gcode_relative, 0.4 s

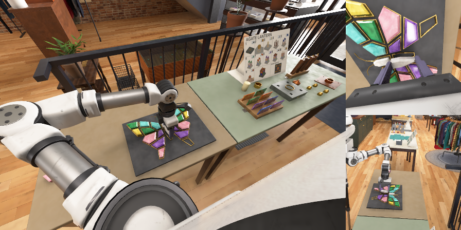R 569 -151 61, -1 0 -100, -100 -1 1, 61. Base. Camera 241 -31 574, 59 -26 -76, -40 -92 0

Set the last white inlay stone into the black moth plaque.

G91 G1 X-1.4 Y-0.1 Z-8.9 A0.1 B-0.3 C0.2 S49.0
